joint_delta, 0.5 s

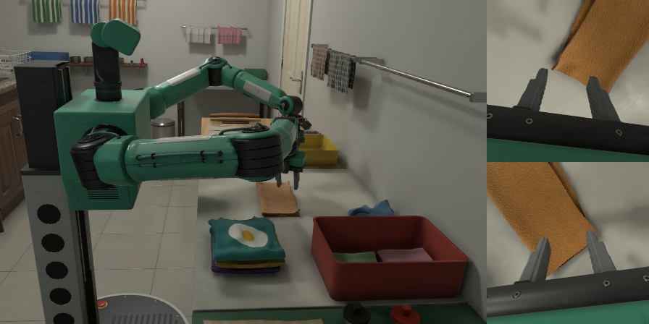R joints 103 26 -101 101 -85 66 11, 596 -11 99, 16 26 -95, 89 -46 3, 46. L joints 114 38 -119 91 -62 69 -27, 636 193 99, -2 -20 -98, -94 -32 8, 51. Torso joints 505. Base. Camera 315 -1192 610, 11 93 -34, 99 -10 3

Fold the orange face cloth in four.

R533449468541427486799500 L516469470486521515656500 T499 B500500500
